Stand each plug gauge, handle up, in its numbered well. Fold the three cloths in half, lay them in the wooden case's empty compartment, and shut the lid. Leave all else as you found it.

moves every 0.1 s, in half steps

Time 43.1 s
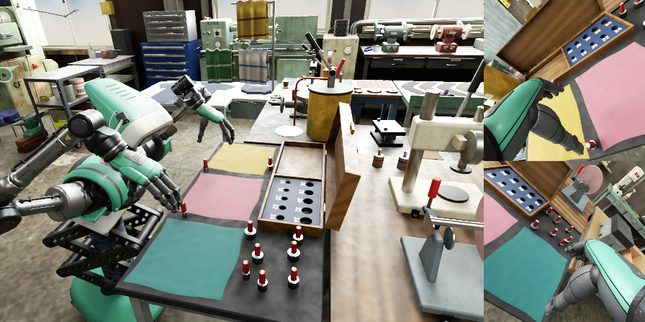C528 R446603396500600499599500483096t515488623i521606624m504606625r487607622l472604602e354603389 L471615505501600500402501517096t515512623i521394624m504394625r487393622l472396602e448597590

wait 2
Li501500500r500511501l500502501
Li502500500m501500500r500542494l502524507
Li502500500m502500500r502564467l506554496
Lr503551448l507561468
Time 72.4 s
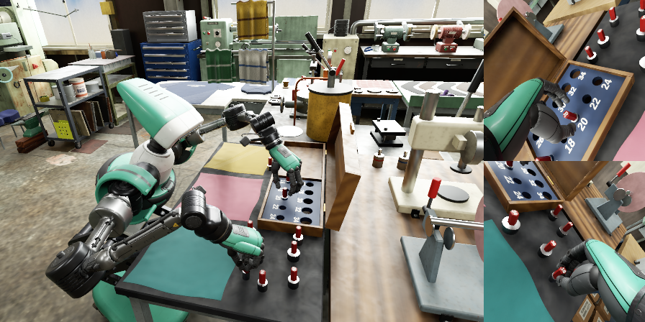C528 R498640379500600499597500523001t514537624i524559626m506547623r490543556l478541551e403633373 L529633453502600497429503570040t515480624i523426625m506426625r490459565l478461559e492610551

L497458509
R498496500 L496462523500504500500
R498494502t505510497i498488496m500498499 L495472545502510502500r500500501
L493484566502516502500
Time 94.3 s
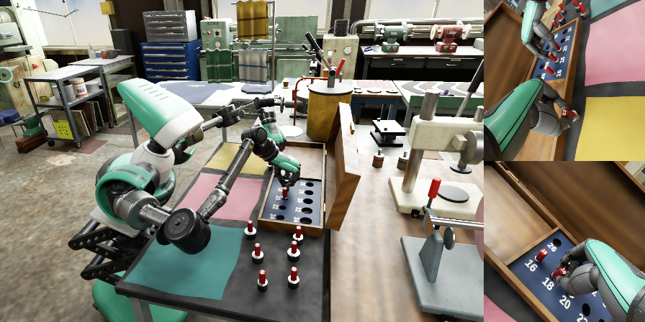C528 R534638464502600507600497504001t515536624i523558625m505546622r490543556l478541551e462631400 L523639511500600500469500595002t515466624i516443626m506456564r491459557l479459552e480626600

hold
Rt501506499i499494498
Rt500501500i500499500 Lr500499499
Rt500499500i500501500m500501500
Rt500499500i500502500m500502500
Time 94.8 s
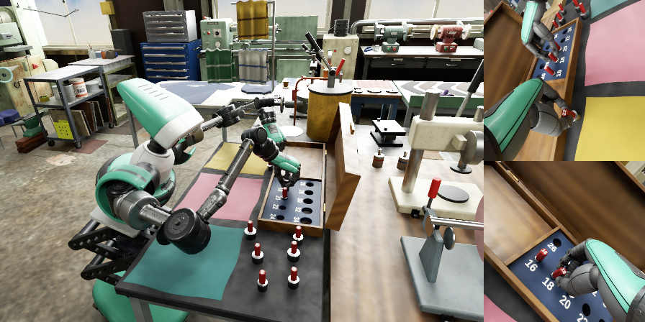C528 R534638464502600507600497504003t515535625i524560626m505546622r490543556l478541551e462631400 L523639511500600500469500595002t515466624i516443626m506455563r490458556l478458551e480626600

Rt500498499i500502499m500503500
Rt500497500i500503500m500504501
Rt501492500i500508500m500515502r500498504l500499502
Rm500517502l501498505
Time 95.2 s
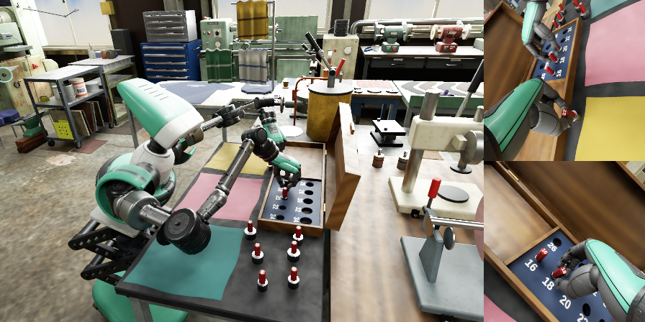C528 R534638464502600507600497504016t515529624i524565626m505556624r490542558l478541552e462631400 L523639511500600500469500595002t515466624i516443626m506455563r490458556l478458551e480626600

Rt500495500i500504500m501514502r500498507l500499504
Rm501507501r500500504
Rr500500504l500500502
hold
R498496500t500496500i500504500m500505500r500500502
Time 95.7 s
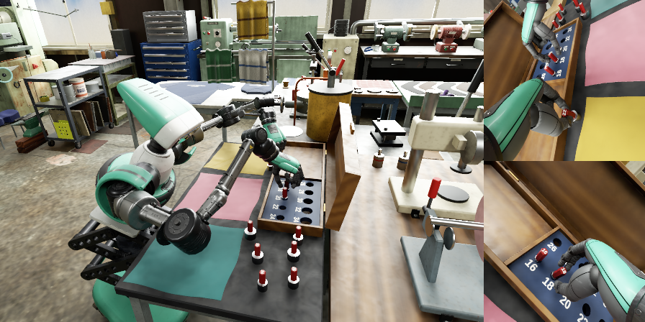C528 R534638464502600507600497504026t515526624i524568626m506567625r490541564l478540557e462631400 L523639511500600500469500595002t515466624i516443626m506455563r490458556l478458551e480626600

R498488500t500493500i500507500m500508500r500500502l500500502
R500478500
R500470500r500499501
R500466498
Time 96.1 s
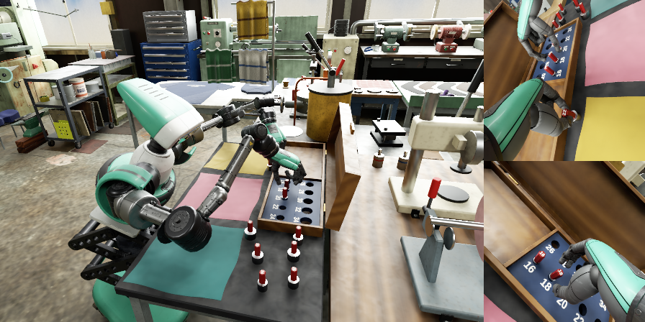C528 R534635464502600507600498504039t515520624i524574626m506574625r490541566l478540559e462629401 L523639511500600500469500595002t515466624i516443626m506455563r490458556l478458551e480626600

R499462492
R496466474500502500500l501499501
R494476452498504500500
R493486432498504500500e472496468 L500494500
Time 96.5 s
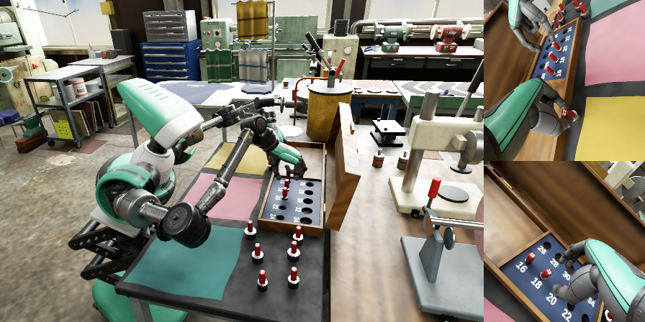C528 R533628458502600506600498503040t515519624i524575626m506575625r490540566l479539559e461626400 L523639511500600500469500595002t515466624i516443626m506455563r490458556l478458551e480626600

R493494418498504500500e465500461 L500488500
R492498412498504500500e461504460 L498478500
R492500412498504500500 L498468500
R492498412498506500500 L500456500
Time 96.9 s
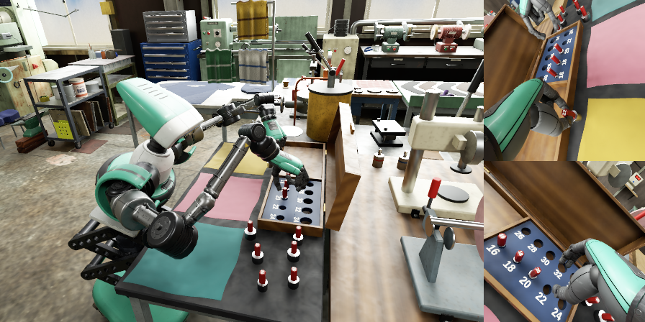C528 R532627440502600505600498500040t515519624i524575626m506575625r490540566l479539560e453627392 L523634511500600500469500595002t515466624i516443626m506455563r490458556l478458551e480624599

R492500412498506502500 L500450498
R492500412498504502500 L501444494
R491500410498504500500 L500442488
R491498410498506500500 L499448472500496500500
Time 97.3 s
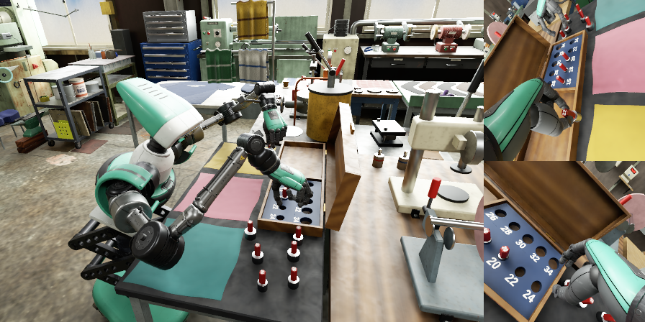C528 R530627421501600504600499496040t515519624i524575626m506575625r490540566l479539560e446629386 L523623510500600500469500595002t515466624i516443626m506455563r490458556l478458551e483620595

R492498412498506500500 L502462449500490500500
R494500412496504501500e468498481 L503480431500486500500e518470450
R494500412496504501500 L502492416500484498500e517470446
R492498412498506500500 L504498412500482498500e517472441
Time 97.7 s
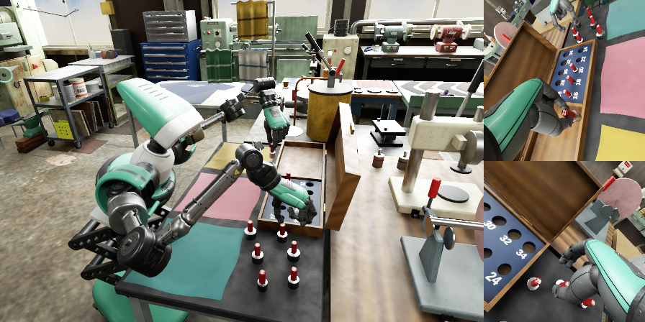C528 R528628402501600502600499493040t515519624i524575626m506575625r490540566l479539560e439629382 L524618496499600500460500592002t515466624i516443626m506455563r490458556l478458551e487614584

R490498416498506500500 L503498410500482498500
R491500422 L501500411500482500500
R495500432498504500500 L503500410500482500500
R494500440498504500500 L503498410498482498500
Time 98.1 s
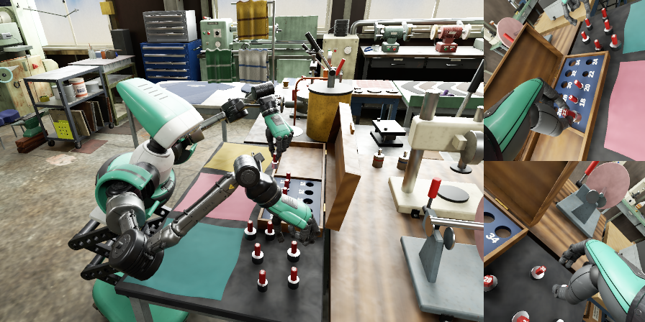C528 R526628385500600501599500489040t515519624i524575626m506575625r490540566l479539560e435629380 L525618477499600501449499586002t515466624i516443626m506455563r490458556l478458551e490609569

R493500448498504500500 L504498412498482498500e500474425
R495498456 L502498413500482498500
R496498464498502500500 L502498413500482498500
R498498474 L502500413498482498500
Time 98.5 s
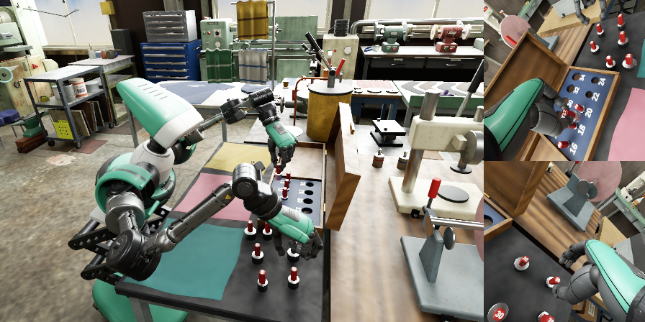C528 R525628376500600500599500487040t515519624i524575626m506575625r490540566l479539560e434629379 L525618458499600500438499578002t515466624i516443626m506455563r490458556l478458551e489604552

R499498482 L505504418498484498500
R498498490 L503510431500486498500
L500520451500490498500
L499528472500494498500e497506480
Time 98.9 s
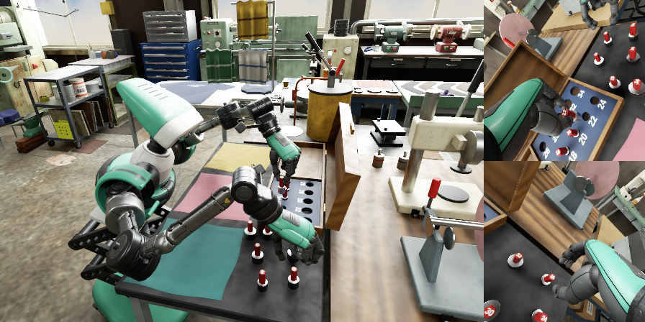C528 R525628373500600500599500487040t515519624i524575626m506575625r490540566l479539560e434629379 L526621443500600500430500571002t515466624i516443626m506455563r490458556l478458551e486603537

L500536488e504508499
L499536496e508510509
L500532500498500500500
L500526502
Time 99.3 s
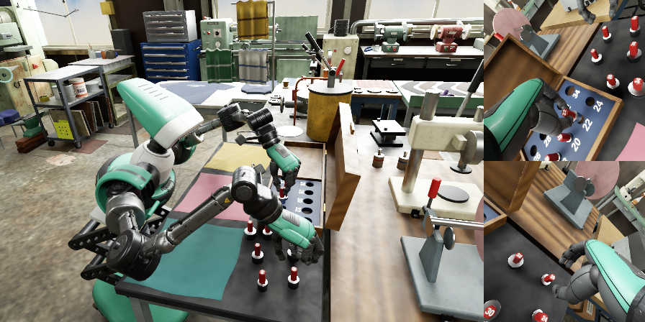C528 R525628373500600500599500487040t515519624i524575626m506575625r490540566l479539560e434629379 L526629441500600499429500570002t515466624i516443626m506455563r490458556l478458551e487606537

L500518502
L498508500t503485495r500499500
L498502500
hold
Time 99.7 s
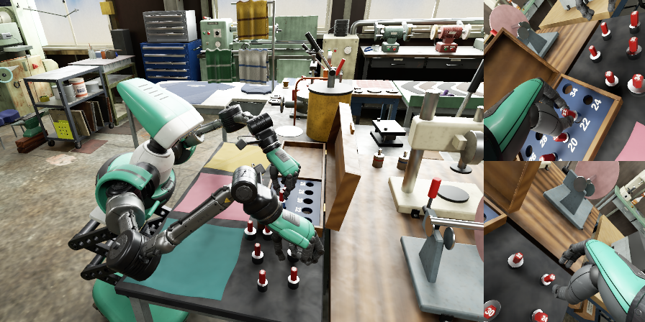C528 R525628373500600500599500487040t515519624i524575626m506575625r490540566l479539560e434629379 L526631441500600499429500571002t516466624i516443626m506455563r490457556l478458551e488607538

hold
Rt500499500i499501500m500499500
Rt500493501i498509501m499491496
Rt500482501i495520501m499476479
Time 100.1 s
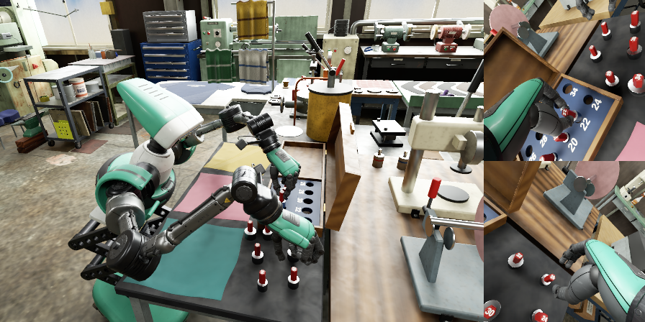C528 R525628373500600500599500487042t515518625i523577626m506572624r490540566l479539560e434629379 L526631441500600499429500571002t516466624i516443626m506455563r490457556l478458551e488607538

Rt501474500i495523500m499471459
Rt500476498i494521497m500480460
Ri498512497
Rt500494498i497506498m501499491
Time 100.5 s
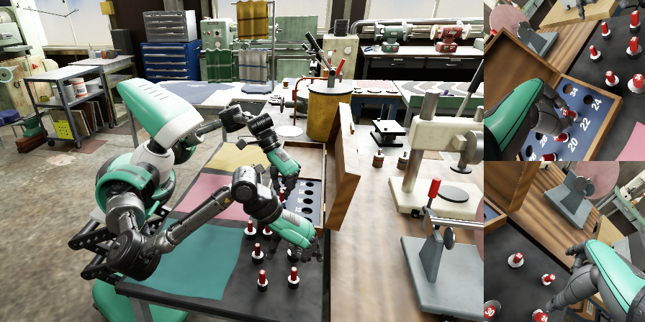C528 R525628373500600500599500487068t515490624i517604625m506543580r490540566l479539560e434629379 L526631441500600499429500571002t516466624i516443626m506455563r490457556l478458551e488607538

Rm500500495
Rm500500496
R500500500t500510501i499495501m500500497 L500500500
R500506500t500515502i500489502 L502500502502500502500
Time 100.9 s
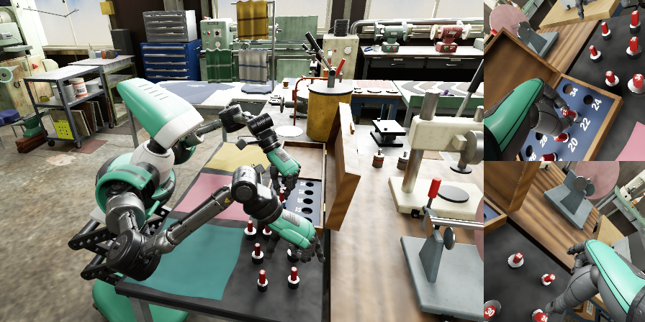C528 R525628373500600500599500487069t515490623i515604624m506543575r490540566l479539560e434629379 L526631441500600499429500571002t516466624i516443626m506455563r490457556l478458551e488607538

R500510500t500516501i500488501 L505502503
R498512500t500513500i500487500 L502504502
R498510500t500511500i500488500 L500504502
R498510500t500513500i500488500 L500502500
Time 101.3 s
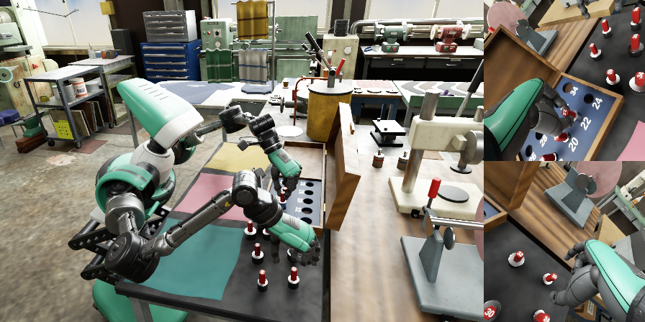C528 R525630373500600500599500487042t515509624i515587625m506543575r490540566l479539560e433630379 L527632441499600500429499571002t516466624i516443626m506455563r490457556l478458551e488607538

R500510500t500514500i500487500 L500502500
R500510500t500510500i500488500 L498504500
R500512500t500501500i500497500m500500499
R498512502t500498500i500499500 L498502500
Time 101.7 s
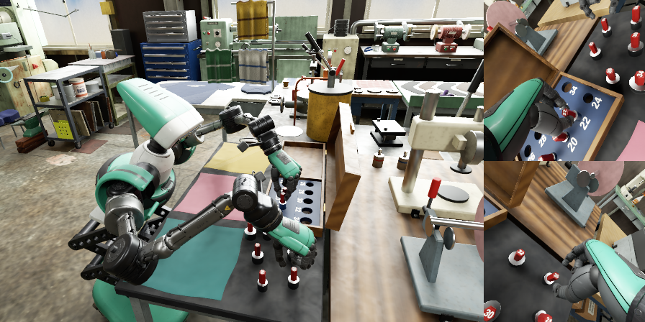C528 R525633373500600500599500487023t515521625i515574625m506543574r490540566l479539560e432632378 L527633441499600500429499571002t516466624i516443626m506455563r490457556l478458551e489608538

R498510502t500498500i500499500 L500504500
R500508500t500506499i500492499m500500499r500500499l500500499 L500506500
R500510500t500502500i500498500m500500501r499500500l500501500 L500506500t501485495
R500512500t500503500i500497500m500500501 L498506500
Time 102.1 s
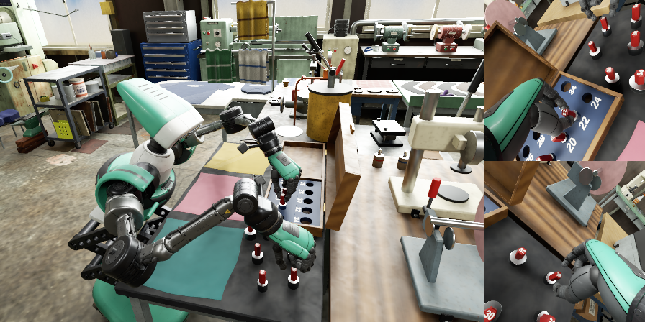C528 R525635373500600500599500487019t515522624i515571625m506543573r490540565l479539559e431632378 L527635441499600500429499571002t516466624i516443626m506455563r490457556l478458551e489608538

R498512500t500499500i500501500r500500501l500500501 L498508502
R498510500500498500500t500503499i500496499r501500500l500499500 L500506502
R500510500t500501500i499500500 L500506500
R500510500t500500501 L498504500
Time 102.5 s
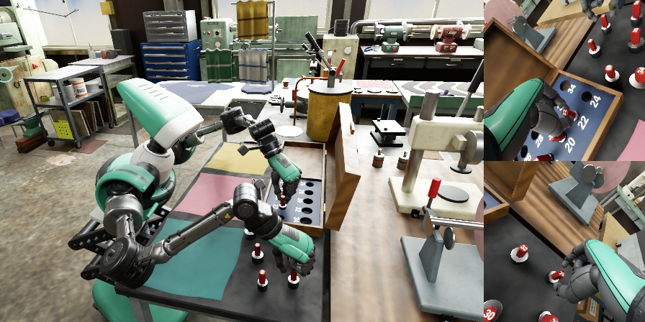C528 R525638373500600500599500488018t515524624i515570625m506543574r490540566l478539560e430633377 L527636441499600500429499570002t516466624i516443626m506455563r490457556l478458551e489609539

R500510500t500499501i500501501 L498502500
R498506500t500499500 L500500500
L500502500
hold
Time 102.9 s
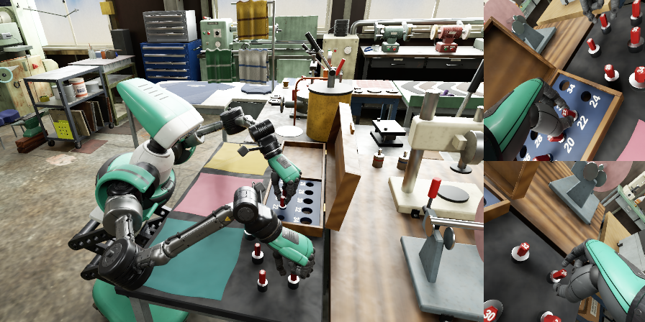C528 R525639373500600500599500488020t515522625i515572626m506543574r491540566l478539559e429634377 L527637441499600500429499570002t516466624i516443626m506455563r490457556l478458551e489609539

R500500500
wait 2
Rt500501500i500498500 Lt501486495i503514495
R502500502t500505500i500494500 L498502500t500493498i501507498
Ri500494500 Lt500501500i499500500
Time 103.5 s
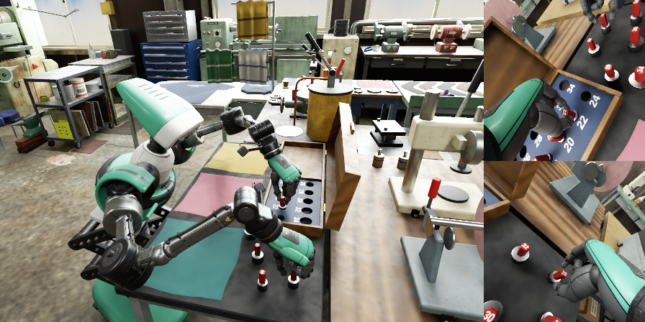C528 R526640373500600500599500488016t515525624i515568626m506543574r491540566l478539559e430634377 L527637441499600500429499570003t515466624i516442626m506455563r490457556l478458551e489609539

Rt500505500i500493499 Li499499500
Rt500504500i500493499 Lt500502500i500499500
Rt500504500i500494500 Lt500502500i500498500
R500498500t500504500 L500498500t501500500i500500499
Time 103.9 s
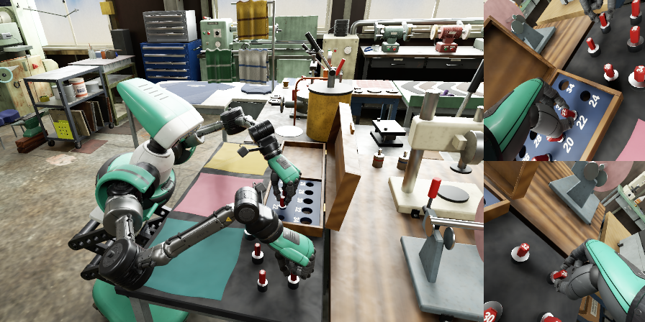C528 R526640373500600500599500488007t515530624i516561626m506543574r491540566l478539559e430634377 L527637441499600500429499571007t515469624i516440626m506455563r490457556l478458551e489610539

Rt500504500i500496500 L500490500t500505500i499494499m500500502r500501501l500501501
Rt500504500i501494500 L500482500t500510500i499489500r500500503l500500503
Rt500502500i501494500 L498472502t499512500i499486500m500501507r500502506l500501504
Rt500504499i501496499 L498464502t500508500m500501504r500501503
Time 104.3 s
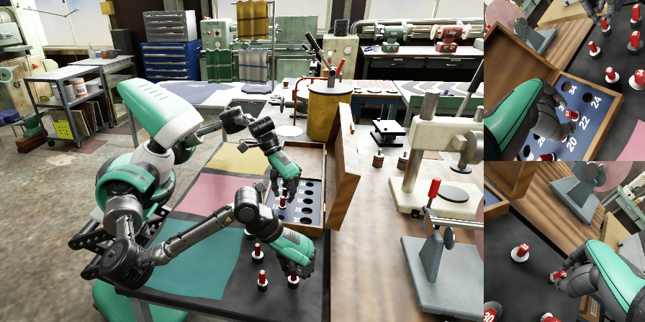C528 R526640373500600500599500488004t515531625i516557626m506543574r491540566l478539559e430634377 L527633441499600500429499571022t515479625i515428625m507456568r490458560l478459555e489608538

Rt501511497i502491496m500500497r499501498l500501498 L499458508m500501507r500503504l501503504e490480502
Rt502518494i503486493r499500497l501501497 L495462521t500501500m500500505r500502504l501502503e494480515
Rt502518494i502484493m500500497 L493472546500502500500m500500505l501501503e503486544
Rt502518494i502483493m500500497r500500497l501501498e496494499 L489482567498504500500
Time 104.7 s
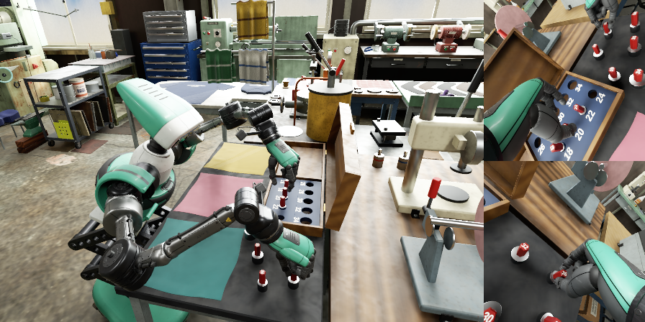C528 R526640373500600500599500488001t515533624i516557625m506543571r490540563l479540557e430634377 L526626448499600500430499571025t515481625i515425625m507456574r490461565l479461558e488605542

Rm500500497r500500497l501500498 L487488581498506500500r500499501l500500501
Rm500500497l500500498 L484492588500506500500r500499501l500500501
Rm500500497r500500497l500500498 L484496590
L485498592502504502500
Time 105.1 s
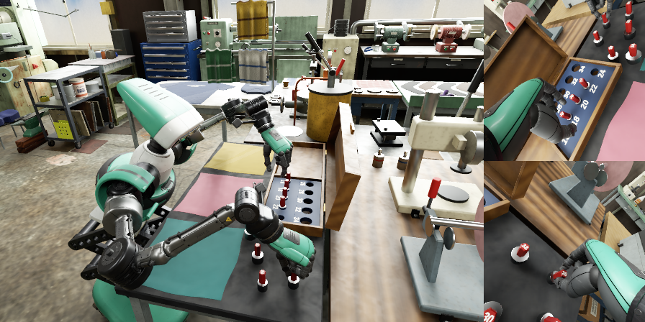C528 R526640373500600500599500488002t515533624i517557625m506544567r490540560l479540554e429633377 L523625467500600499432500573025t515481625i515425625m507456574r490460566l479461559e490606561

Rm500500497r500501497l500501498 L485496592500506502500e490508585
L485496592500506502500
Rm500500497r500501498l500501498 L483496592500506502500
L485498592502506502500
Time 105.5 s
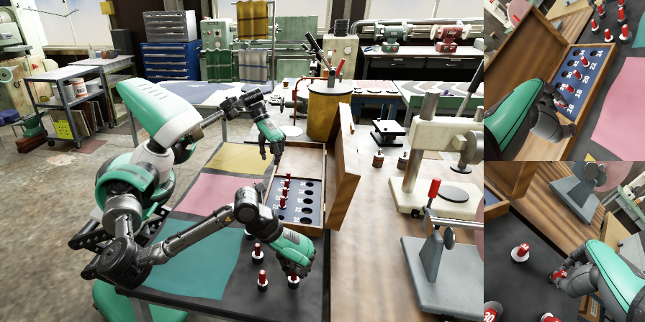C528 R526640373500600500599500488002t515533624i517557625m506544564r490541557l478541552e429633377 L520624486500600499435500576025t515481625i515425625m507456574r490460566l479461559e487609580

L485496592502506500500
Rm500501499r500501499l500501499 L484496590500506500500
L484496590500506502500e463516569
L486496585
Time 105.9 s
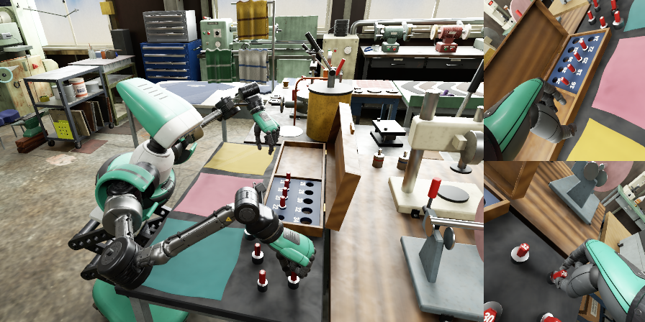C528 R526640373500600500599500488002t515533624i517557625m506545563r490542556l478542551e429633377 L517624505500600499438500579025t515481625i515425625m507456574r490460566l479461559e480614595

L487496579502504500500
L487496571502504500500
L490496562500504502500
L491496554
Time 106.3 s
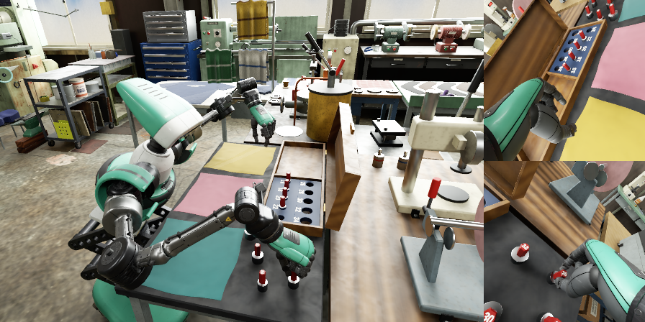C528 R526640373500600500599500488002t515533624i517557625m506545563r490542556l478542551e429633377 L514623520500600499440500580025t515481625i515425625m507456574r490460566l479461559e473618606

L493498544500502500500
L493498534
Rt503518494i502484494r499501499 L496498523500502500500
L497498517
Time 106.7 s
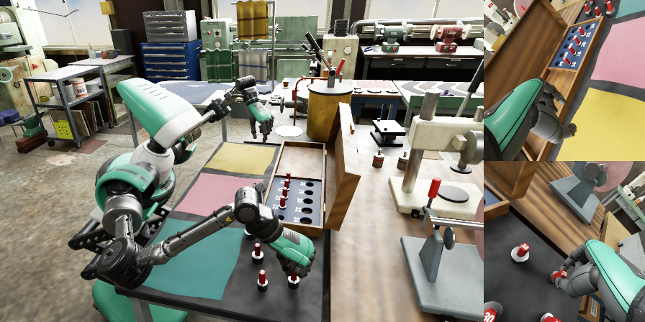C528 R526640373500600500599500488002t515534624i516557625m506545563r490542556l478542551e429633377 L513623527500600499441501581025t515481625i515425625m507456574r490460566l479461559e469620611

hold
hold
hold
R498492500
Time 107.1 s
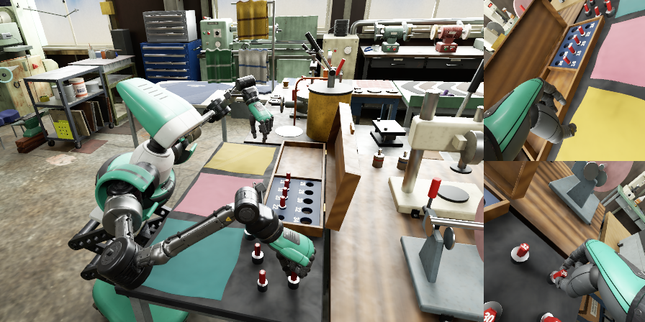C528 R526640373500600500599500488002t515534624i516557626m506545563r489543556l478542551e429633377 L513623527500600499442501581025t515481625i515425625m507456574r490460566l479461559e468621611

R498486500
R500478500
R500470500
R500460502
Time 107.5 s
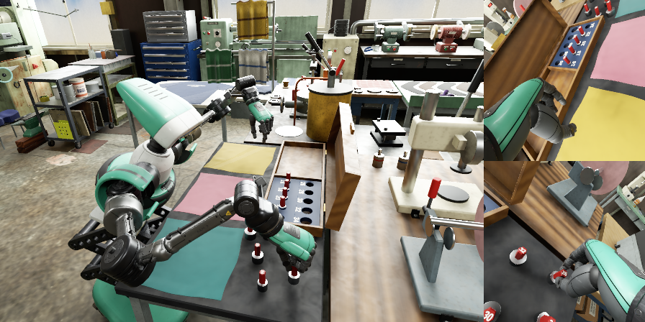C528 R526635373500600500599500488002t515534624i516557626m506545563r489543556l478542551e431632378 L513623527500600499441501581025t515481625i515425625m507456574r490460566l479461559e468621611

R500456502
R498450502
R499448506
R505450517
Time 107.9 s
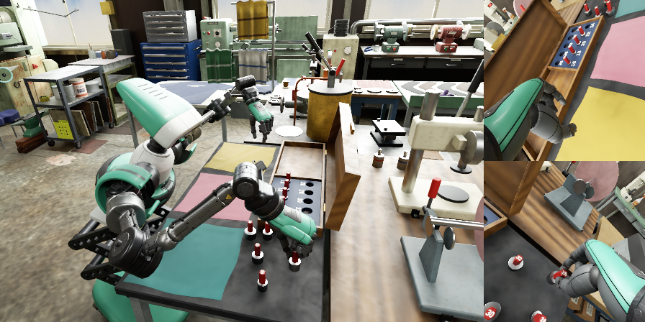C528 R526626373500600500599500488002t515534624i516557626m506545563r489543556l478542551e435628380 L513623527500600499441501581025t515481625i515425625m507456574r490460566l479461559e468621611

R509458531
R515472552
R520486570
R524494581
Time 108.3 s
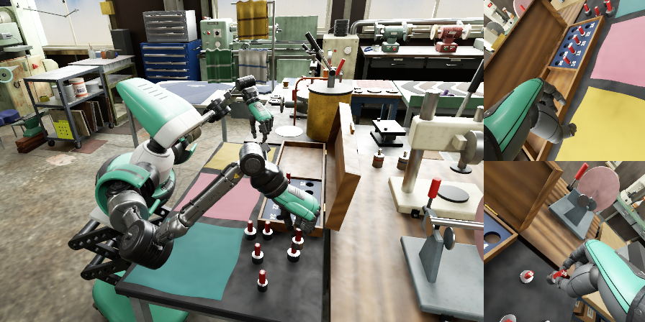C528 R529620384500600500599500488002t515534624i516557626m506545563r489543556l478542551e441625383 L513623527500600499441500581025t515481625i515425625m507456574r490460566l479461559e468621611

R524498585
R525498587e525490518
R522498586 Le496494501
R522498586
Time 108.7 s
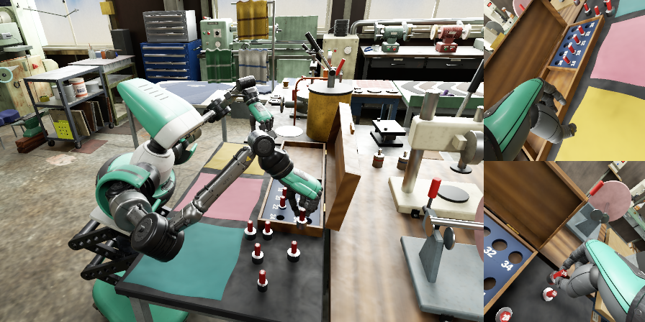C528 R535619404500600500599500488002t515534624i516557626m506545563r489543556l478542551e447624387 L513623527500600500441500581025t515481625i515425625m507456574r490460566l479461559e468620611

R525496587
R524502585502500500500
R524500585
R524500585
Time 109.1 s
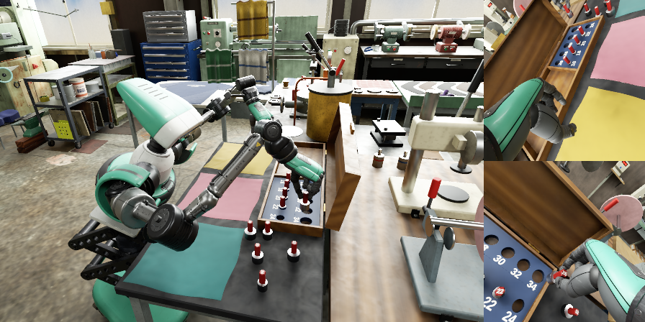C528 R541620422500600500599500488002t515534624i516557626m506545563r489543556l478542551e455622394 L513623527500600499441500581025t515481625i515425625m507456574r490460566l479461559e468620611

R524496585
R524498585
R524498585500502498500
R524498585
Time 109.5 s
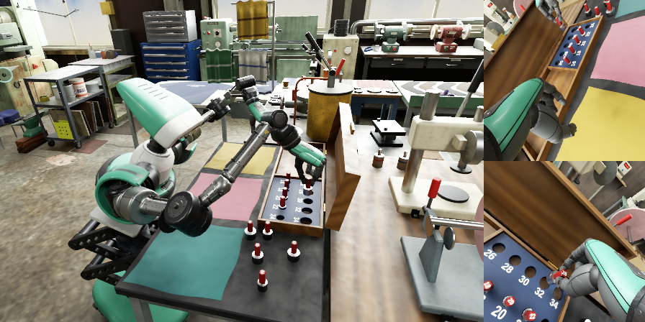C528 R546620441500600500599500487002t515534624i516557626m506545563r489543556l478542551e463620404 L513623527500600499441500581025t515481625i515425625m507456574r490460566l479461559e468620611

R522498586
R522498586e528482556
R524498583e521480555
R521498580
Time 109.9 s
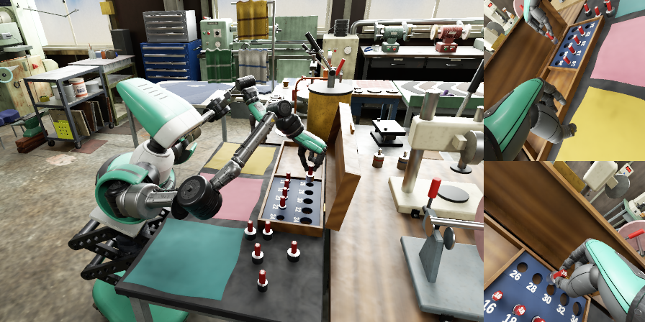C528 R552620459500600500599500487002t515534624i516557626m506545563r489543556l478542551e469616416 L513623527500600499441500581025t515481625i515425625m507456574r490460566l479461559e468620611

R520502572
R518506560
R512514547
R507522529
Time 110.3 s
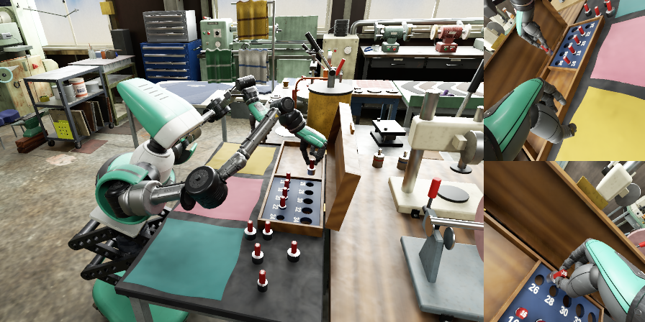C528 R555622471501600500599499487002t515534624i516557626m506545563r489543556l478542551e472615427 L513623527500600499441501581025t515481625i515425625m507456574r490460566l479461559e468620611

R505528517502500500500
R501532508
R500532502
R498526500
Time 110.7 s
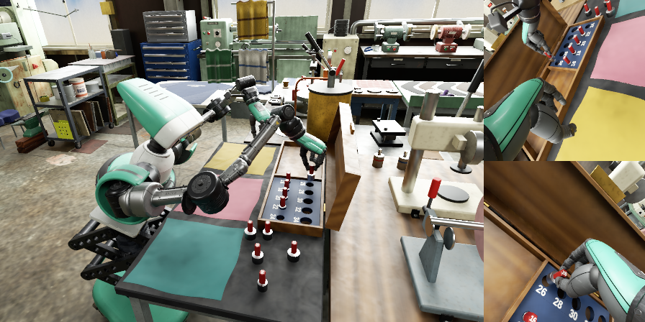C528 R556629472501600501599500487002t515534624i516557626m506545563r489543556l478542551e473619426 L513623527500600499441501581025t515481625i515425625m507456574r490460566l479461559e468620611

R498522500
R498516500
R500512500
hold
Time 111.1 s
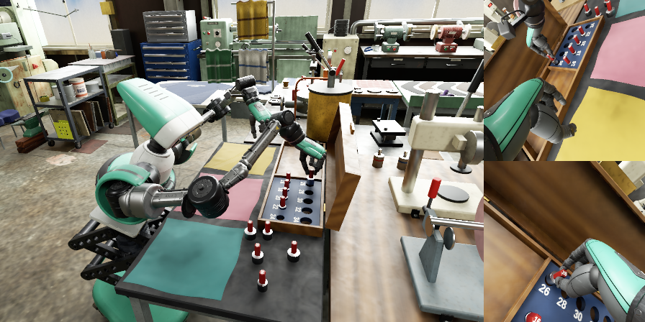C528 R556633472501600501599500487002t515534624i516557626m506545563r489543556l478542551e473622425 L513623527500600499441501581025t515481625i515425625m507456574r490460566l479461559e468620611

hold
hold
R498498498
R496500499500500498500
R496502499
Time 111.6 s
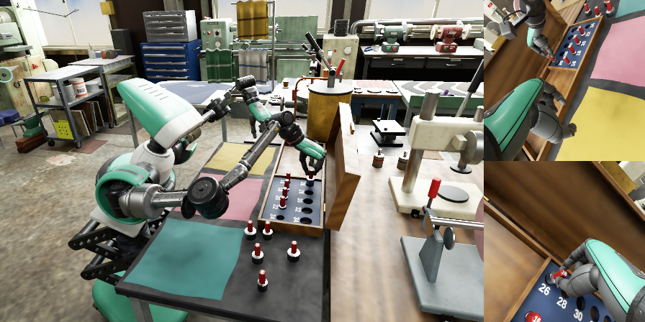C528 R556633472501600501599499487002t515534624i516557626m506545563r489543556l478542551e473622424 L513623527500600499441501581025t515481625i515425625m507456574r490460566l479461559e468620611

R498504498
hold
R498502500
R498502500
